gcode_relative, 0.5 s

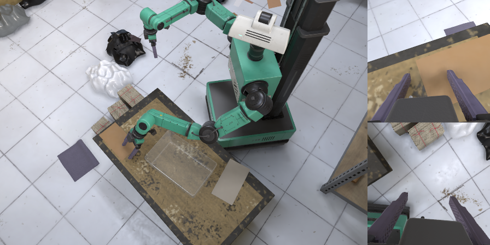R 491 -306 454, 0 0 -100, 0 -100 0, 80. L 690 214 326, 55 21 -81, 35 -94 0, 70. Camera 420 751 1618, -2 -45 -89, -99 12 -4

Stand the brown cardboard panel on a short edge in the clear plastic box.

T2 G91 G1 X17.9 Y-29.9 Z-5.5 A1.2 B-2.0 C-3.8 S70.0
